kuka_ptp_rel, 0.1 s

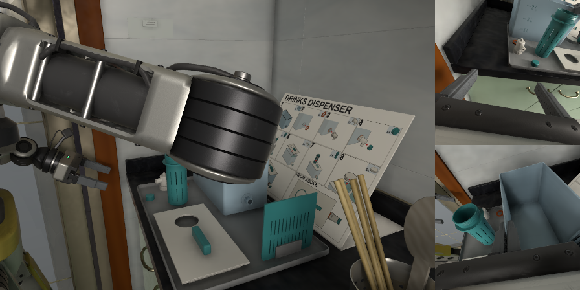R joints 67 56 -90 100 -48 31 -70, 466 -99 955, 21 84 -50, 97 -24 0, 2. L joints -58 4 -2 139 39 -24 -44, 263 151 880, 83 -32 -45, -36 -93 0, 110. Torso joints 460. Base. Camera 59 -656 1205, 58 76 -29, 80 -60 -1

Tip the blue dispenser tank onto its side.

R: GRIP(0.0)
